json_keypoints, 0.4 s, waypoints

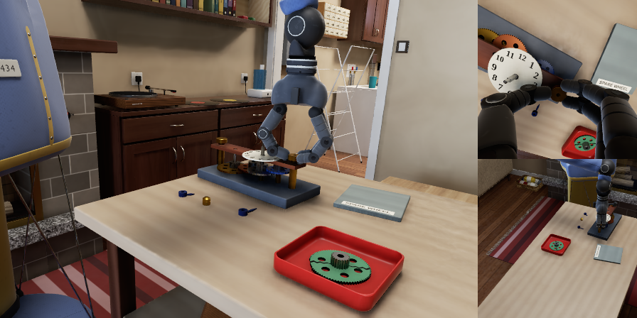R 842 -78 86, 0 1 -100, 99 -17 0, 15, tips 0 -21 158, 15 14 160, -15 19 159. Camera 845 -823 278, -15 95 -26, 98 17 4
{"arm": {"points": [841.8, -78.8, 205.6, 824.7, -75.3, 85.7, 858.8, -81.1, 85.6], "thumb": [0.0, -20.6, 158.1], "index": [15.2, 14.5, 159.6], "middle": [-15.2, 18.5, 159.4]}}

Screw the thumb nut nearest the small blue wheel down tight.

{"arm": {"points": [842.2, -80.3, 205.7, 821.8, -82.7, 85.7, 862.8, -77.3, 85.8], "thumb": [0.0, -24.7, 158.2], "index": [15.2, 18.0, 159.7], "middle": [-15.2, 22.8, 159.3]}}
